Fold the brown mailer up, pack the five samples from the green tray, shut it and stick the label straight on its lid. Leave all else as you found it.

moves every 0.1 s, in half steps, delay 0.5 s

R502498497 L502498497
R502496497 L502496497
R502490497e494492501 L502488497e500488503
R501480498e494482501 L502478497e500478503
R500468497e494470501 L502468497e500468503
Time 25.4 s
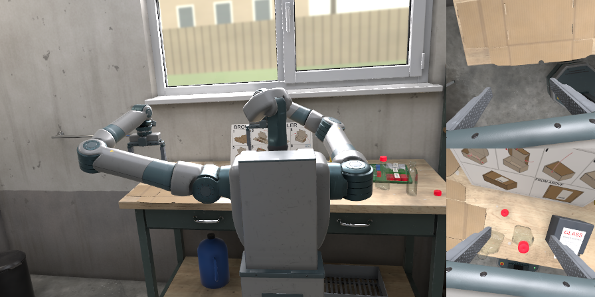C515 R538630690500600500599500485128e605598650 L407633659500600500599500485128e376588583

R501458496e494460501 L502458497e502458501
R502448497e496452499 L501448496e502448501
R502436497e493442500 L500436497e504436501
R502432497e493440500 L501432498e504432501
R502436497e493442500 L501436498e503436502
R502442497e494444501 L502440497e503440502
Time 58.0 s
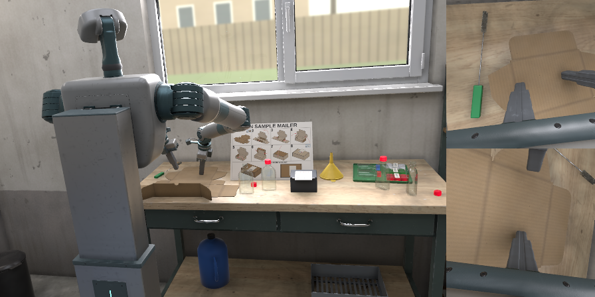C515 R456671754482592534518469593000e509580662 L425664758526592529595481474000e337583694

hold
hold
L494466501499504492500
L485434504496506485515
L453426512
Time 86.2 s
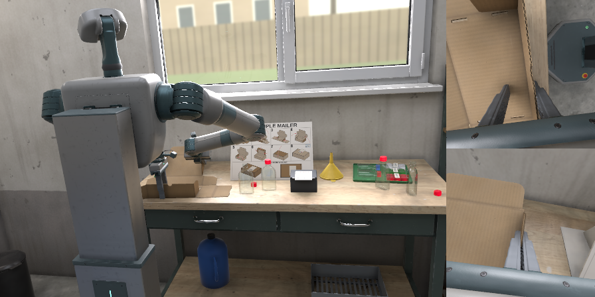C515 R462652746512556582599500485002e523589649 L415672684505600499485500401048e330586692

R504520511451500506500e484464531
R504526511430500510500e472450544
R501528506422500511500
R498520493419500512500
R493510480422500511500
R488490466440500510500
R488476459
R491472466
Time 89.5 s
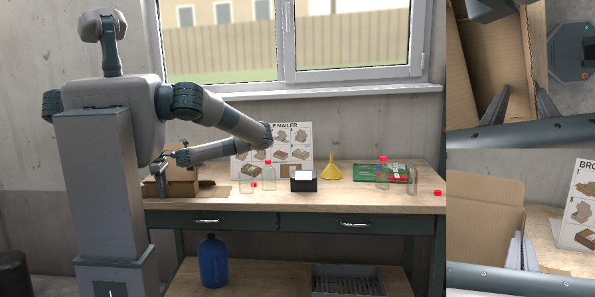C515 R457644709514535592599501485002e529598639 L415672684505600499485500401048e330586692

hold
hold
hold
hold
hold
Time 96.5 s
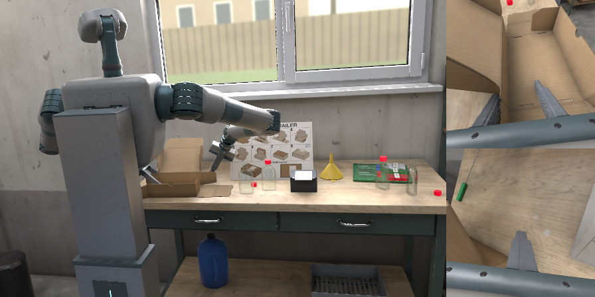C515 R469667729452585523587549496000e537583641 L412670713570570491485502401061e297594675

R486488412528502473500
R462486424534502471500
R437484440536502469500
R418484463534504468500
R409484492527508468500
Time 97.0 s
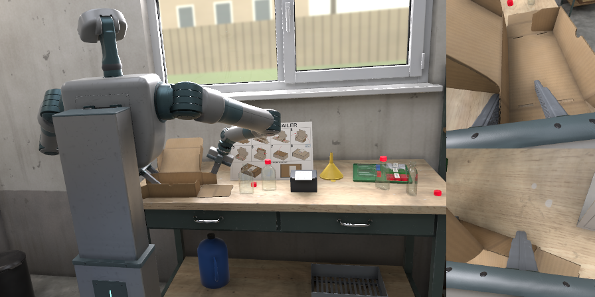C515 R469670712460591511590541488000e541581637 L413670713571570491486502401061e297594675

R410486517520508470500
R420486543513506480500
R438492556510504487500
R462496547
R486498525
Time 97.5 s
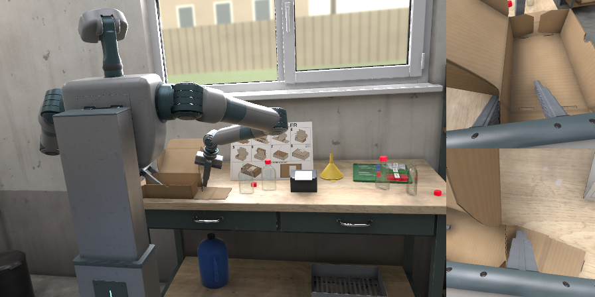C515 R460668701482593533597522492000e542582636 L414670712571570490485501401060e298595675

R517498488500500503500e517494488
R542498454497496508500e551488458
R570500443492492511500e578472439
R591500446486486509510
R602496457472474497506
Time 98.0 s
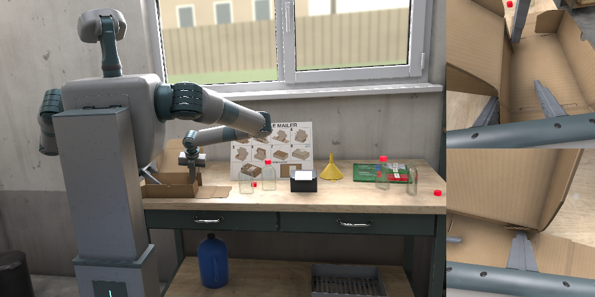C515 R448667708491592538599513491000e530585646 L413670712572569490486501401060e298595675

R605492464462462484509
R608488473461446476500
R614490478465436474522
R620492483474426475500
R624496485481422478520e520450493
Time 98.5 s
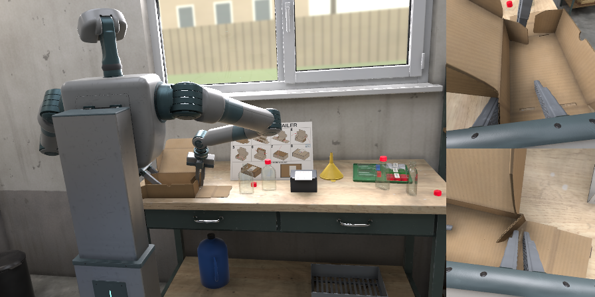C515 R459667700486593533598517495009e539582639 L413670712571569490486501401060e297595675

R625498486486418479500
R623500490489420482513
R609510492490428483500
R588520493491440486500
R555518496494460491500
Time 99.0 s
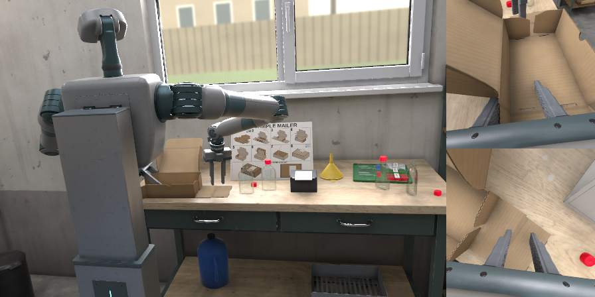C515 R482665696494599508595503532055e545568638 L413670712571569490485501401060e298595675

R530512497
hold
hold
hold
hold
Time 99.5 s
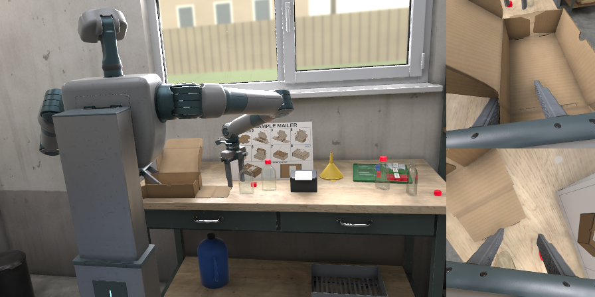C515 R504667694503600500568498573074e550562635 L413670712571569490485501401060e298595675

hold
hold
hold
R496500499
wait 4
R499516494
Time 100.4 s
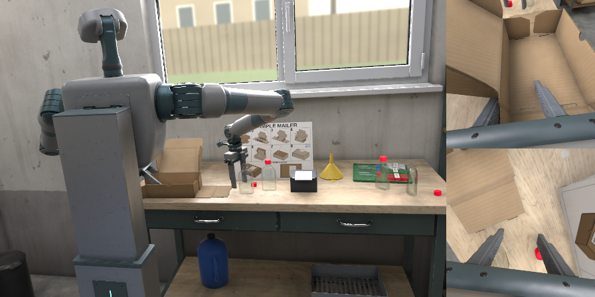C515 R506668694505600499564497577074e550563635 L413670712571569490485501401060e298595675

R497532490500502500500
R497532490
R496520495
R486508499
R475504504e484500521
R472496504e486498519
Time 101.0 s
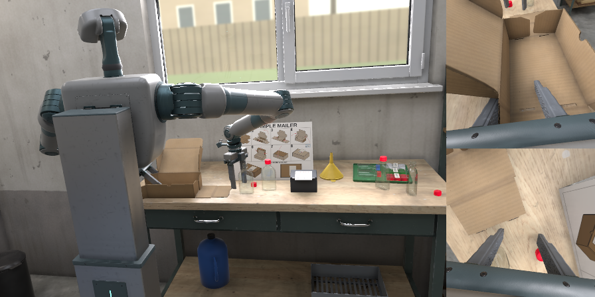C515 R506670693505600499564497577074e549564635 L413670712571569490485501401060e298595675

R475486504e492490514
R483468502e498488506
R480452503e502478504
R475444504
R466444505501502506500
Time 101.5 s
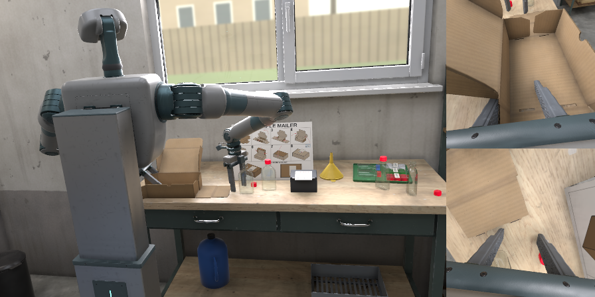C515 R504672693505600499564498577073e548565636 L414670712571570490485501401060e298595675

R460446507502502507500
R452452507501502508500
R442462504503502510500
R434474501
R430494493503502510500
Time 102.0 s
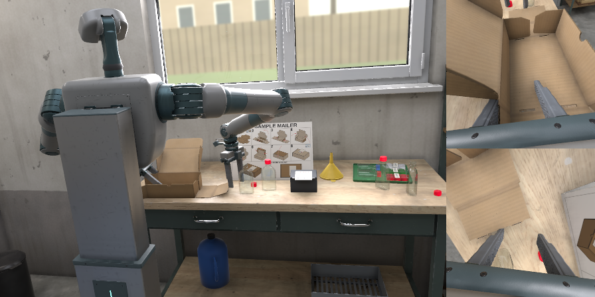C515 R501665693506600499564497577073e548561637 L414670712571570490485501401060e298595675

R434514488503502512500
R451532486504502521500
R462540487505502526500
R463514492503500522500e510516483
R453478500504500515500e498496503
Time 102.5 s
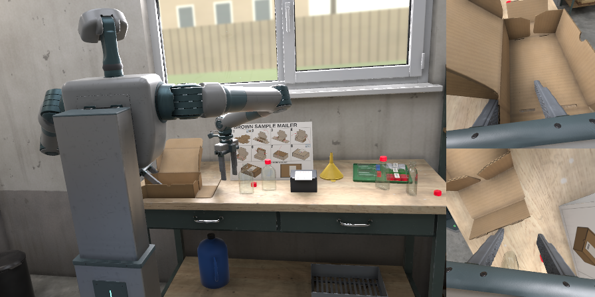C515 R492657694501600500564500577074e547559639 L414670712571569490485501401060e298595675

R432452507504500515500e491484516
R416448512503500520500
R406458512501502526500
R406472509497506530500
R412484507492512534500
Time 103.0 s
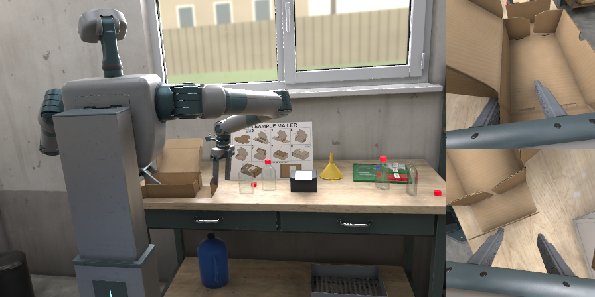C515 R484662692488599502564506576073e548563636 L413670712571569490485501401060e297595675

R421494506489516532500
R430496507498516526500
R437502508512512514500
R444510505528500496500
R454512505536488479500
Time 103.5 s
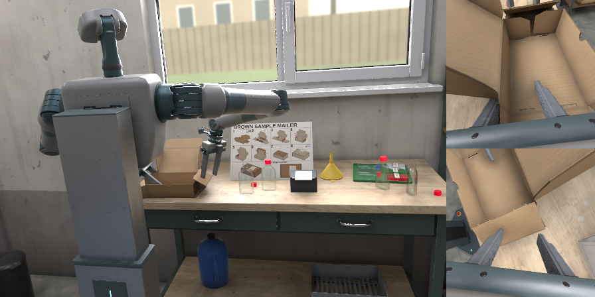C515 R466654694471596502564518574074e546563639 L413670712571569490485501401060e298595675

R469512502527486478500
Re480496523
R496506499505494494500
R498504499
hold
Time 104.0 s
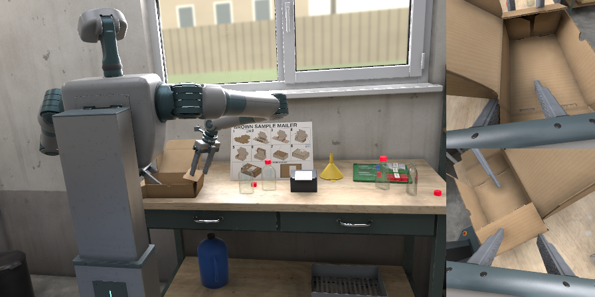C515 R455652696467593515568513573074e545566640 L413670712571569490485501401060e298595675

hold
R496514505510506477500
R496522512521510458500 L495520496
R496530515533506442500 L495522496
R498532513541496438500
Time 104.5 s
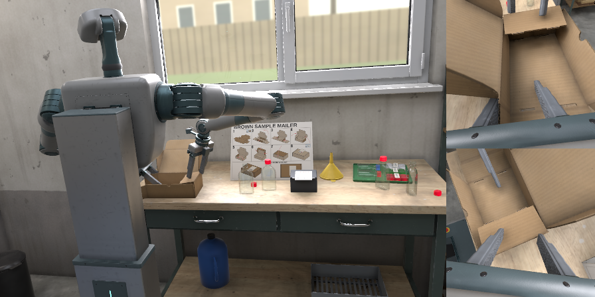C515 R453652696472594520565504576074e543565642 L413670712571569490485501401060e298595675

R499532512542482437500 L495524496
R503530510540470440500
R508526506530458443500e428514546 L495526496
R513520502520452447500e445498536
R513516500509460462500
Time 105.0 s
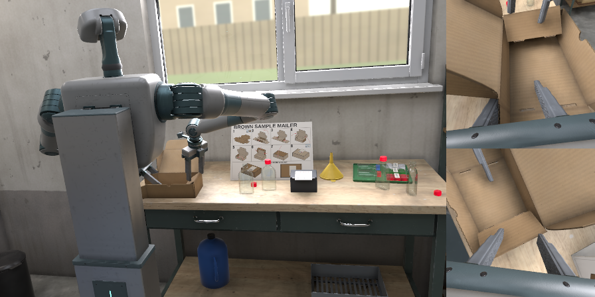C515 R453655697494595532566480572074e536566648 L413670712571569491485501401060e298595675

R511514498
R513520500498486489500
R513528500
R513534500496496495500
R513538500
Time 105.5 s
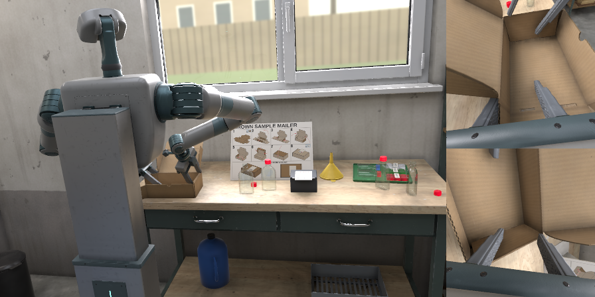C515 R453658698520580557532440573075e518571660 L413670712572569490486501401060e298595675

R513542500492498497500
R513544500
R513544500
R513542500486498502507
hold
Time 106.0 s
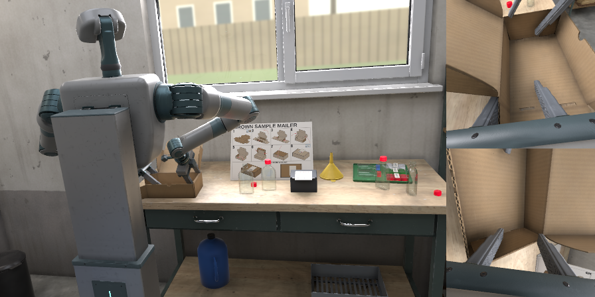C515 R453659698521577561524436573077e517572661 L413670712572569490486501401060e298595675

hold
hold
hold
hold
hold
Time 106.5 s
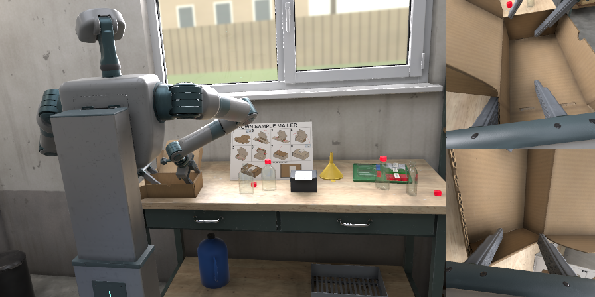C515 R453660698522574563522433571078e515573661 L413670712572569490486501401060e298595675

hold
hold
hold
R513528500
R514518498
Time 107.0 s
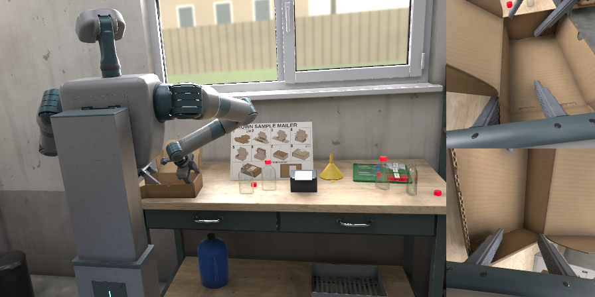C515 R453660698522574563522433571078e515573661 L413670712572569490486501401060e298595675

R514508498
R514500498488502503500
R513500500
R513502500
R513512500e502494501
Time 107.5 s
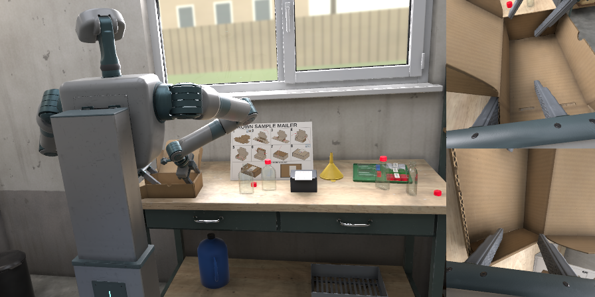C515 R454660698521575562522434572077e516573661 L413670712572569490486501401060e298595675

R513522500
R513530500
R513534500496500499500
R513538500
R513542500
